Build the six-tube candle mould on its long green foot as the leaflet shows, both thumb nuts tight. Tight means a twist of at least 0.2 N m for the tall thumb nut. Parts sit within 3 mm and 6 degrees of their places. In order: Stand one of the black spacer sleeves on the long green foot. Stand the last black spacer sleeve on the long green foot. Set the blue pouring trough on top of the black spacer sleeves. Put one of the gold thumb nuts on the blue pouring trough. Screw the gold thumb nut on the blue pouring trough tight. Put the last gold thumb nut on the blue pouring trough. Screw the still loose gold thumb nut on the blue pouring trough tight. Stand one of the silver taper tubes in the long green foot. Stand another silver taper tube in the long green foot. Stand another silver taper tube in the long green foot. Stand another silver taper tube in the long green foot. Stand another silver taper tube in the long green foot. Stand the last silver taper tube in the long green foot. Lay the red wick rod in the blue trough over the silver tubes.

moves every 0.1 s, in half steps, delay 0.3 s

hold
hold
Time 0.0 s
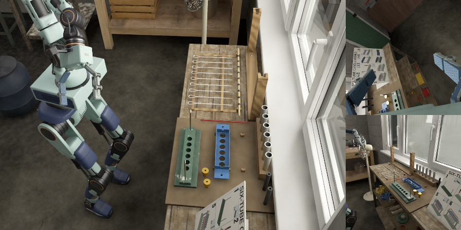C548 R412703449506562422412540525138e348635563

Re486500487
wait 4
B500498501
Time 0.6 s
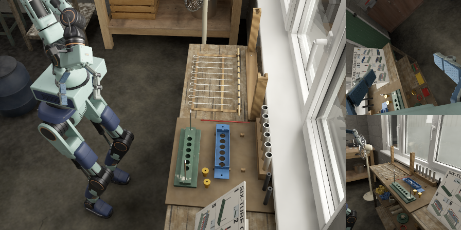C548 R412703448506562422412540525138e346635561

B501494504
B502489507
B502483510
B503479513
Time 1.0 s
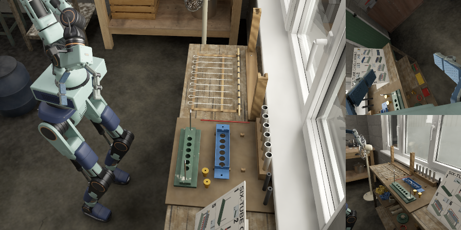C548 R412703448506562422412540525138e346635560

B503475516
B504472518
B505468519
B505466520
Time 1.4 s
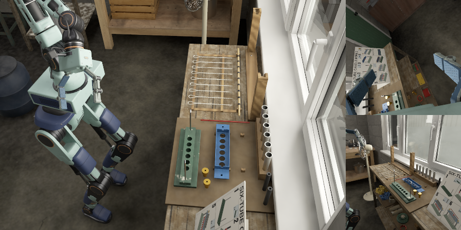C548 R414703442509562422411540522138e343635551

B505465522
B505464523
B505464523
B505465522
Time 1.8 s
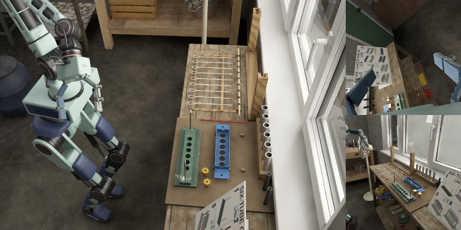C548 R416703431514562423410540517138e339635534

B505466521
B505468520
B505471518
B504474516
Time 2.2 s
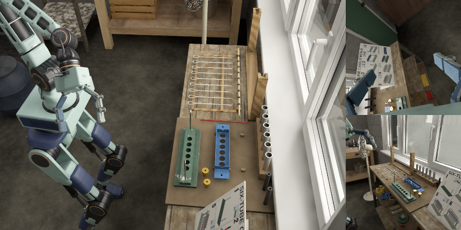C548 R420703418519562424409540510138e336635517

B503478514
B502482512
B502487508
B501492505
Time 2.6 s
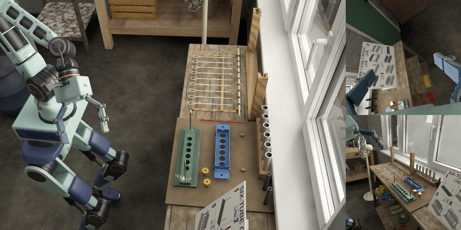C548 R424703409523562425409540505138e335635503

B500496502
hold
hold
hold
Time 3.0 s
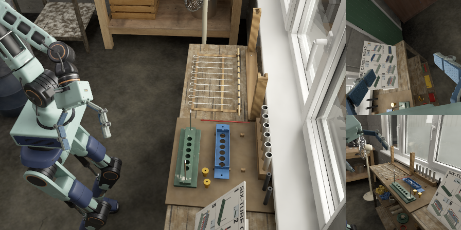C548 R426703405525562426408540503138e335635499

R524506502500494502485
R542512503502488504500
R534510503502490504500e513488470
Re491498468
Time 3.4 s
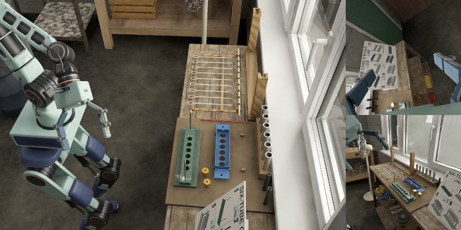C548 R426703405525562426408540503138e336634498

Re481502466
Re481502466
Re485502466
R522506504500494502475e503494466
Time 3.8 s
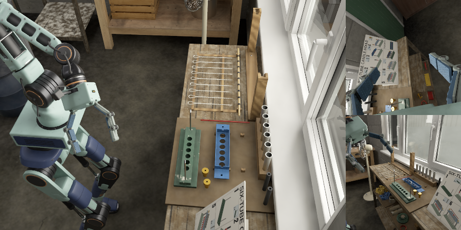C548 R431705406528563428408538498123e336632491

R558516511502482506500
R578524521502472510460
R577530535502466512460
R565530543502464512460
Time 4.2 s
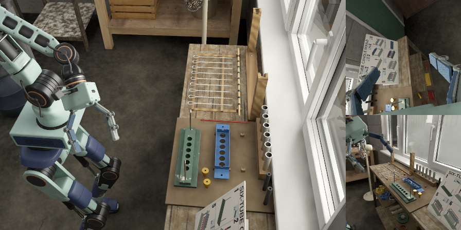C548 R435706406530564429407537495120e338631484

R557530547502464512465
R559532545502464512470
R569532541502464512500
R577530537500464512496
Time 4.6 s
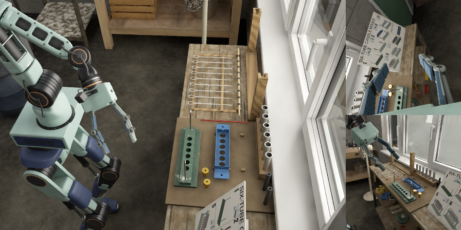C548 R452713415541569440409528469059e347627479

R579530535500464512500
R579530536500464510500
R581530534498464510500
R579530534496464510500
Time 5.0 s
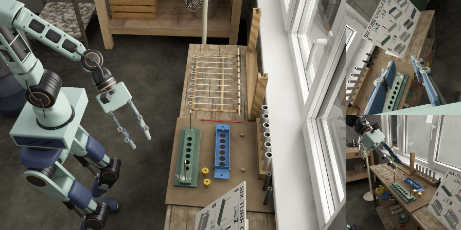C548 R466719423547573451416520449042e360624476

R579530534496464512500
R579530534496464510500
R581528534494464510500
R575528531494466510500
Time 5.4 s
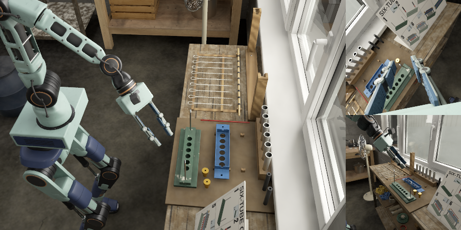C548 R484726431552577463432512428042e378624476

R571526531496468508500
R558522525496472506500
R542516519496480504500
R524510514498488502500
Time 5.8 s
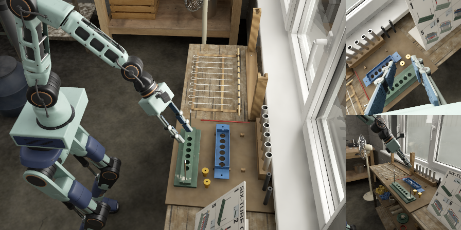C548 R501733438553581474452503412042e395627476

hold
R500500500500498500500
hold
hold
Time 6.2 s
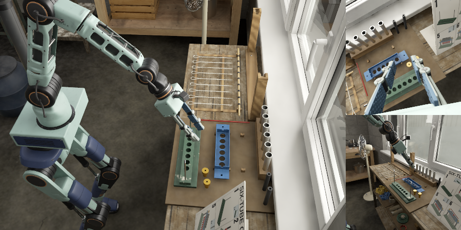C548 R509736442553582479464500407042e401628474

R514512490e516506484
R532524477500498498500e535516471
R551538463500496498500e553526457
R561546459498494498500e563536445
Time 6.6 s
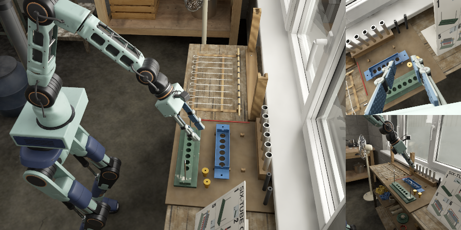C548 R509736442554582480464500407042e402629473

R569552453e567544437
R571554451500496498503e565552433
R573556451500494496500e561558431
R571554451498494496497e557562437
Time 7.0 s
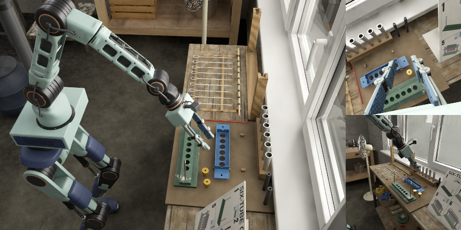C548 R521745434555581480467500406042e416636462

R573554451498494496500e555568439
R573554451500494496500e551576439
R573554451500494496500e547582441
R571554453498494496500e541590441
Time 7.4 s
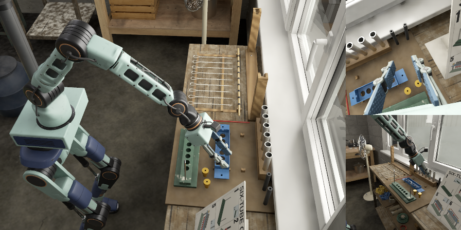C548 R537757423556581482470500404042e429651447

R567554457498496496500e537592451
R559552463498498496500
R546540477
R530530489
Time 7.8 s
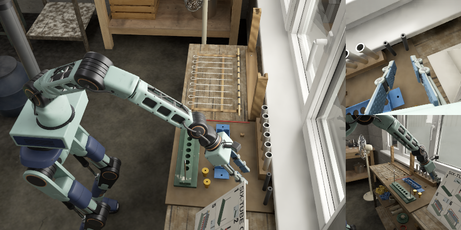C548 R552769412558580485474500403040e438670434

R514514498
R506504500
hold
hold
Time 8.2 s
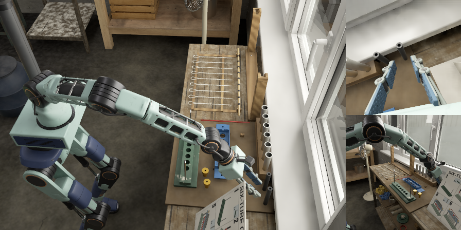C548 R561778408559579485475500403040e443681432

R510518498500498500500
R522534494e512550486
R528544489
R528540489
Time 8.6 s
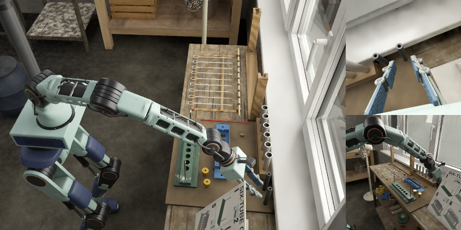C548 R561778407560579484475499403040e444683432

R526534494
R522528496500500498500
R512516496
hold
